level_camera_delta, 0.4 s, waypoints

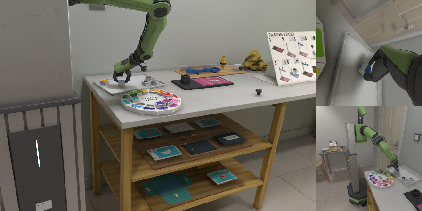R -163 450 1411, -7 86 50, -99 -2 -11, 17, tips 15 24 124, 15 68 125, 7 44 67, -10 41 59. Base. Camera 488, 2 38 93, 100 -6 0

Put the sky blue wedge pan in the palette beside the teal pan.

R478473527489510502485t501514497i502487497m500500496r500501498 B500500500
